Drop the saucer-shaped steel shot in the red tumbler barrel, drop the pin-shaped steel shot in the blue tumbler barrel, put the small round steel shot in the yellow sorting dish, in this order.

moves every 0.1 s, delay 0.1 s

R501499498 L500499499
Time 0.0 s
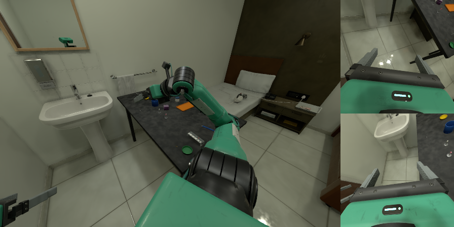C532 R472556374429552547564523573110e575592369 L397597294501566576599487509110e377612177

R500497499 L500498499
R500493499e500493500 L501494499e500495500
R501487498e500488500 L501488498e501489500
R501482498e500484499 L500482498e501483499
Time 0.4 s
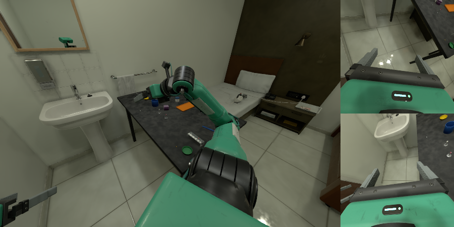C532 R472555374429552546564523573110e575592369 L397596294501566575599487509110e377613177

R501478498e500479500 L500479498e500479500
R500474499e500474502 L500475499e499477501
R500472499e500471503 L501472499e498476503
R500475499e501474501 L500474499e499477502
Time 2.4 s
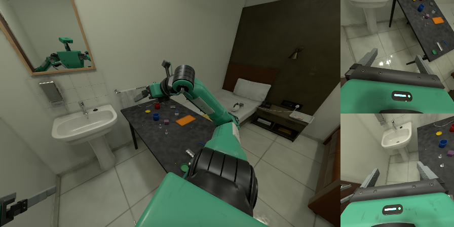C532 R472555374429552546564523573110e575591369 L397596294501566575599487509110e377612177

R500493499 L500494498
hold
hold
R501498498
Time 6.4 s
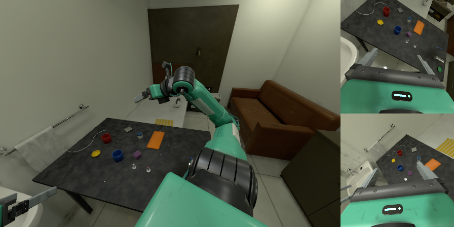C532 R472556374429552547564523573110e578591368 L397596294501566575599487509110e381612176

B557518500
B553517500
B548515500
B542513500
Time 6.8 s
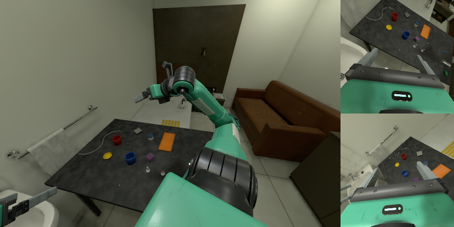C532 R472556374429552547565523573110e578592368 L397596294502566575599487509110e380612176

B535512500
B528510500
B521507500
B513504500
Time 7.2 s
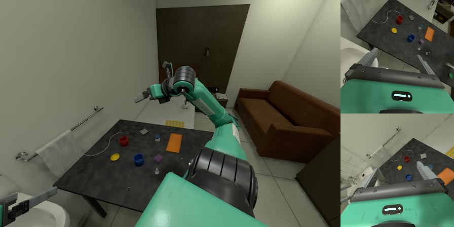C532 R472556374429552547565523573110e576592369 L397596294502566575599487509110e378612177

B506501500
hold
hold
hold
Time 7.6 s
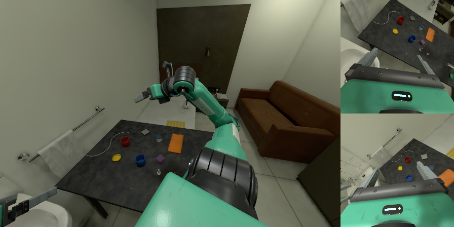C532 R472556374429552547564523573110e574592369 L397596294501566575599487509110e377612177

hold
hold
R499500497500499500500
R497501495500496500500
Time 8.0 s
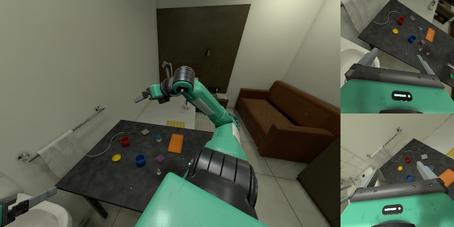C532 R472556374429552546564523573110e575591369 L397596294501566575599487509110e377612177

R492503491500493500500
R486506486500490500500
R481508481501486500500
R478509476501482501500
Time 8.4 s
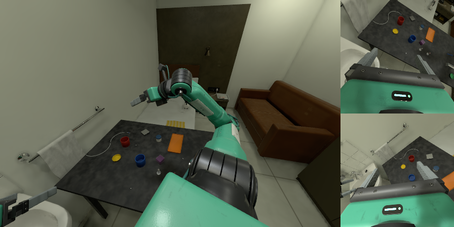C532 R466559369423553535553522582110e574592369 L397596294501566575599487509110e377612177

R476510472500479502500
R474510467499477504500
R473509462498475506500
R473507458498474508500
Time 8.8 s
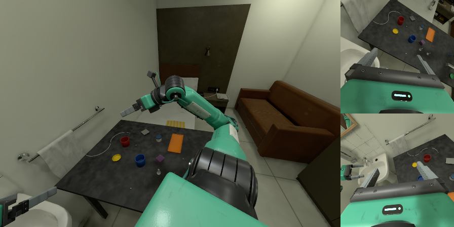C532 R456563358414549511526524593110e573594369 L397596294501566575599487509110e377612177

R475504456497474512500
R477500455495475515500e493513498
R479496456493477518500e494510498
R481493460492480520500e493512498
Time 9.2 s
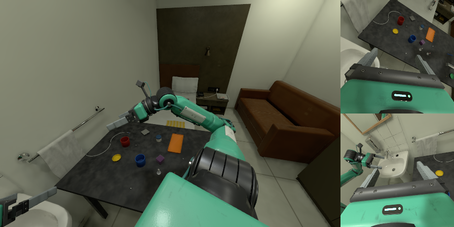C532 R443564338409529472481531593110e570599369 L397596294501566575599487509110e377612177

R482490466490484522500e492513498
R483488475489490523500e492512498
R484488484487496523500e491513498
R483492494486501521500e491514498
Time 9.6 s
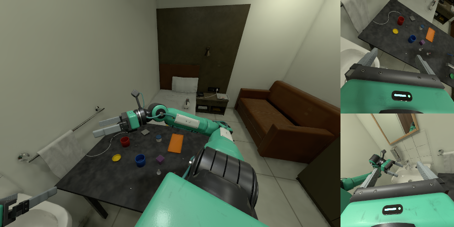C532 R436561328410498456458533584110e568602368 L397597294501566575599487509110e377612177

R482498504485507518500e490514497
R481506512485513513500e490514497
R480518519486518508500e490514497
R480529523488521503500e490512498
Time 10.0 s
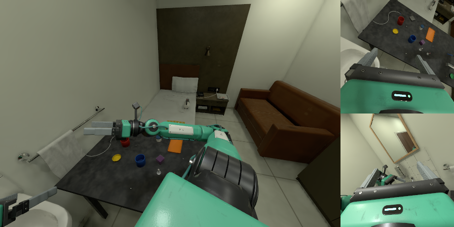C532 R427564333409466476463543582110e564609367 L397596294501566575599487509110e377612177

R481542525490523496500e490511498
R484553523493524491500e491509499
R488563520495523485500e491508498
R494570515497522480500e491508498
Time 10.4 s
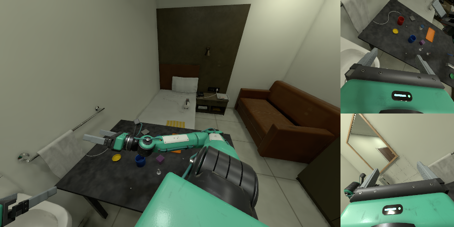C532 R420587343403478513498555584110e560614365 L397596294501566575599487509110e377612177

R500574510499519476500e491508499
R506576505501516474500e491507499
R513575500503513472500
R518571495504510471500
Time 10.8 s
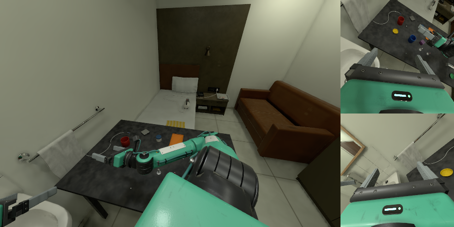C532 R421616346407509535535549580110e558617365 L397596294501566575599487509110e377612177

R522566491504508471500
R524558489504505473500e491506499
R525550489504503475500e492503501
R525542490503501477500
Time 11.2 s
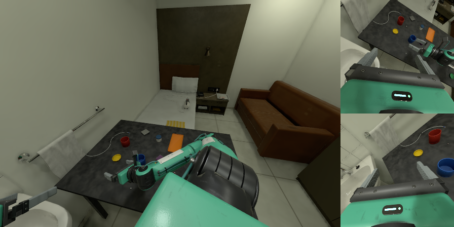C532 R431644343422542546559524578110e555619364 L397596294501566575599487509110e377612177

R523534490502500480500
R520526491502500484500
R516519492502500488500
R510512495502499492500
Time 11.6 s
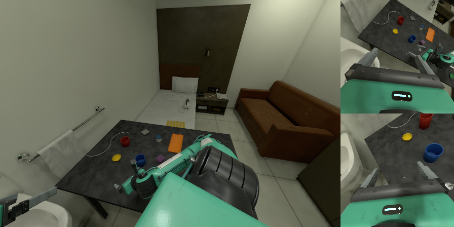C532 R441658339436560548563504578110e553621363 L397596294501566575599487509110e377612177

R505505498
R502500499500500499500
R501499499
hold
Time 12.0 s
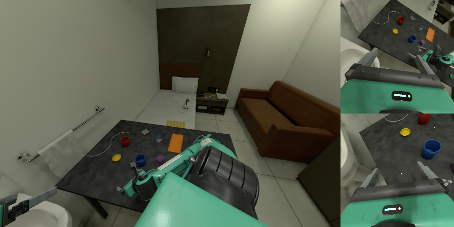C532 R443661339439563548562500578110e553621363 L397596294501566575599487509110e377612177

hold
hold
hold
R501498498
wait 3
R498510503500500500460
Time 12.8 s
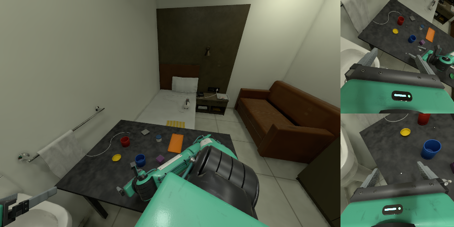C532 R443660338439563548562500578110e553621363 L397596294501566575599487509110e377612177

R495522506500500500460
R494532507500500500460
R495537505500500500460
R497540503500500500462
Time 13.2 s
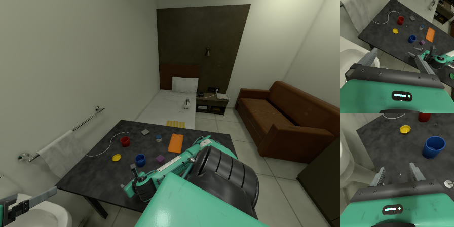C532 R441669341439563548562500578066e553623362 L397596294501566575599487509110e377612177

R499538502
R500530500
R500521500
R500510500
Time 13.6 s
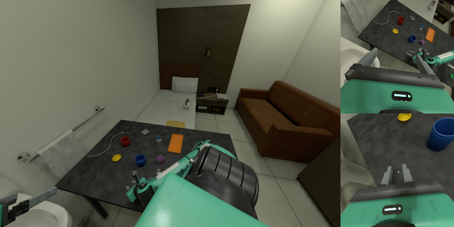C532 R440686342440563548562500578028e552629357 L397596294501566575599487509110e377612177

hold
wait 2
R500500499
R499501499
R499502499
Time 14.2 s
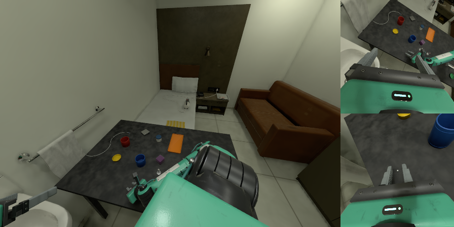C532 R439688343439563548562500578028e552629357 L397596294501566575599487509110e377612177

R499503500
R499504500
R499504500
R499504500
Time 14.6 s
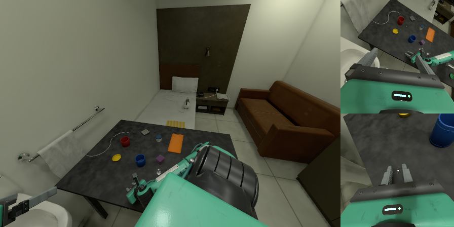C532 R439690343439563548562500578028e552630356 L397596294501566575599487509110e377612177

R499504500
R499504500
R499504500
R500499499
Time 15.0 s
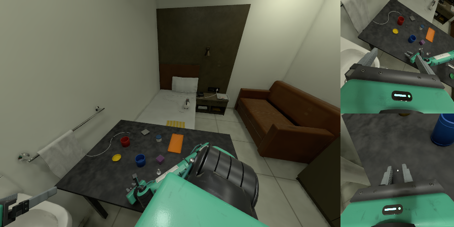C532 R438692343439563549562500578028e551631356 L397596294501566575599487509110e377612177

hold
hold
hold
hold
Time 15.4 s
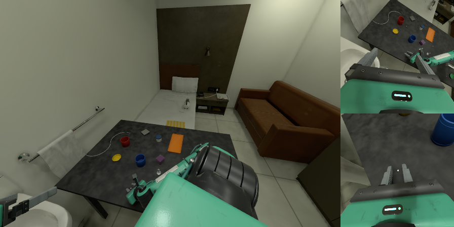C532 R438692343440563548562500578028e551631356 L397597294501566575599487509110e377612177

hold
R501499500500501500479
hold
R500499499
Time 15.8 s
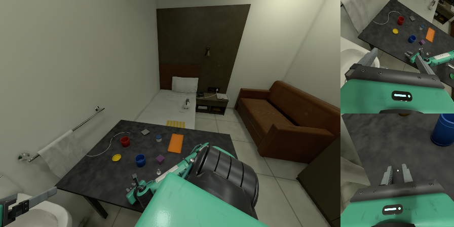C532 R438692343440563549563500578009e551631355 L397596294501566575599487509110e377612177

R500499499500500501497
hold
R501499499500500500503
hold
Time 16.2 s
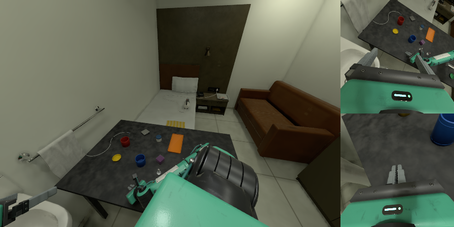C532 R438692343439563549563500578004e551631355 L397596294501566575599487509110e377612177

R500499499500500500497
hold
hold
hold
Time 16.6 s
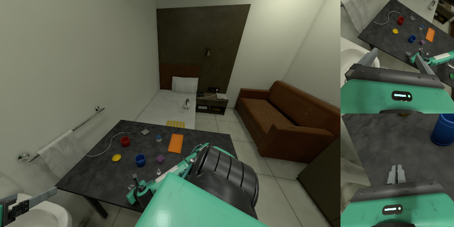C532 R438692343440563549563500578004e551631355 L397596294501566575599487509110e377612177

hold
R501484500
R500468501501501500500
R498457507501502501500
R495455515501503501500
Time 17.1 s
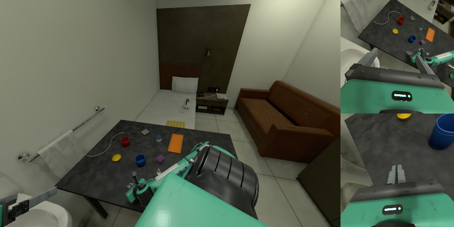C532 R438685343440563549563500577004e551629357 L397596294501566575599487509110e377612177

R489463528501502501500
R484476538501502501500
R482487545502503501500
R481494547
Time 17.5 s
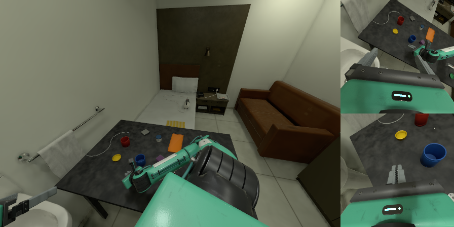C532 R434670355441561552566500575004e550622364 L397596294501566575599487509110e377612177

R480498547501502501500
R481499547501503501500
R481499547501503501500
R481499547501502501500
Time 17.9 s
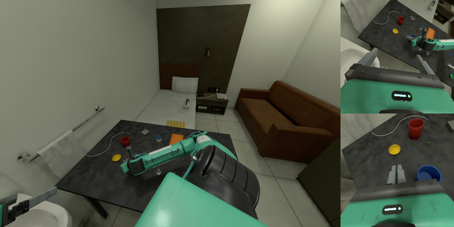C532 R425669376442560556569500572004e545618367 L397596294501566575599487509110e377612177

R481499547501502501500
R481498547501502501500
R481498546501502501500
R481499547502503501500
